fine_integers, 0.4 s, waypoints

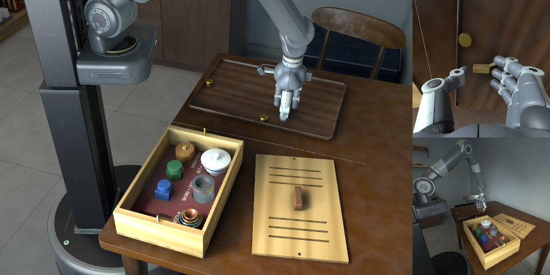R 592 -8 44, 0 3 -100, 20 98 3, 48, tips 0 -37 176, 30 35 178, 0 34 178, -30 35 178. Base. Camera 357 -1231 936, -1 77 -64, 100 2 1
59213,-761,4395,-3209,-31238,-407,4814,0,-3698,17586,3034,3476,17786,0,3446,17800,-3034,3457,17824,0,0,0

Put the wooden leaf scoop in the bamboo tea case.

59191,-787,3354,-3214,-31256,-407,4769,0,-3661,17586,3034,3451,17730,0,3489,17808,-3034,3501,17831,-11,0,-1
